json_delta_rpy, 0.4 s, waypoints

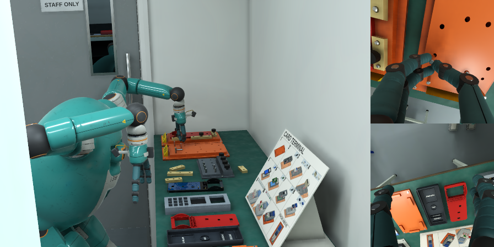R 326 -368 171, 0 1 -100, 0 100 1, 126, tips 0 -75 146, 12 74 147, -12 74 147. L 340 539 61, 6 13 -99, 36 -93 -10, 0, tips 0 7 145, 12 -9 147, -12 -3 145. Base. Camera 640 -1674 720, -12 96 -25, 99 12 -4

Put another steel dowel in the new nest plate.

{"right": {"position": {"x": -0.1, "y": 0.1, "z": 0.1}}, "left": {"position": {"x": 1.1, "y": -1.6, "z": -2.8}, "rotation": {"roll": -0.5, "pitch": -0.4, "yaw": -4.4}, "thumb": {"thumb_x": 0.0, "thumb_y": -6.1, "thumb_z": -3.0}, "index": {"index_x": 0.0, "index_y": 10.0, "index_z": -4.0}, "middle": {"middle_x": 0.0, "middle_y": 1.7, "middle_z": -1.1}}, "base": {"forward": 0.0, "left": -0.1, "turn_left": 0.0}}
